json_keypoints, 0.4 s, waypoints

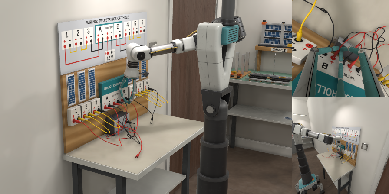R 613 -254 964, 13 1 -99, -5 100 0, 4, tips 0 -12 199, 3 3 199, -7 6 198. Base. Camera -625 1631 1631, 49 -83 -27, -86 -51 0
{"arm": {"points": [597.2, -255.4, 1082.5, 613.6, -266.2, 963.5, 612.5, -242.3, 963.6], "thumb": [0.0, -11.7, 198.8], "index": [3.3, 3.2, 198.6], "middle": [-6.7, 5.6, 197.9]}, "base": [0.0, 0.0, 0.000]}

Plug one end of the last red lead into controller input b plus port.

{"arm": {"points": [590.5, -256.0, 1085.3, 619.0, -269.5, 968.5, 617.6, -239.8, 968.6], "thumb": [0.0, 5.9, 192.3], "index": [-15.3, -8.8, 189.1], "middle": [11.5, -6.4, 189.4]}}
